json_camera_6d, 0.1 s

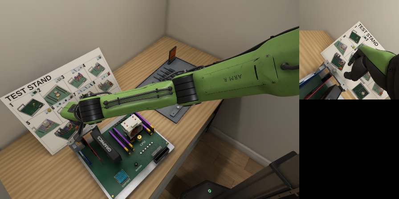R -279 92 673, -8 48 87, -90 -41 15, 14, tips 15 27 124, 15 67 125, 6 44 74, -10 40 66. Base. Camera 730, 0 -63 -78
{"arm": {"position": [-0.279, 0.092, 0.673], "rotation": [-0.432, 0.774, -0.462, -0.899, -0.414, 0.146], "gripper": 0.014, "thumb": [0.015, 0.027, 0.124], "index": [0.015, 0.067, 0.125], "middle": [0.006, 0.044, 0.074], "ring": [-0.010, 0.040, 0.066]}, "base": [0.000, 0.000, 0.000]}

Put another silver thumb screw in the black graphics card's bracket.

{"arm": {"position": [-0.271, 0.074, 0.684], "rotation": [-0.317, 0.844, -0.433, -0.939, -0.344, 0.016], "gripper": 0.014, "thumb": [0.015, 0.027, 0.124], "index": [0.016, 0.067, 0.125], "middle": [0.006, 0.044, 0.074], "ring": [-0.010, 0.040, 0.066]}, "base": [0.000, 0.000, 0.000]}
